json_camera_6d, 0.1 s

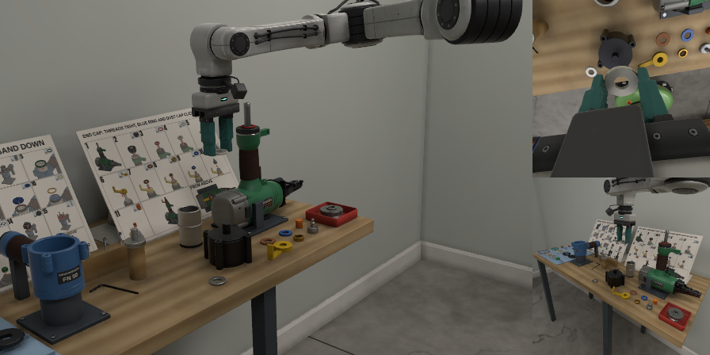R -104 -64 1338, 3 96 28, 66 -23 72, 40. Camera 555, -3 -96 -28
{"arm": {"position": [-0.104, -0.064, 1.338], "rotation": [-0.753, -0.164, 0.638, 0.658, -0.227, 0.718], "gripper": 0.040}}

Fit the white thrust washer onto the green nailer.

{"arm": {"position": [-0.092, -0.108, 1.367], "rotation": [-0.751, -0.164, 0.639, 0.659, -0.228, 0.716], "gripper": 0.030}}
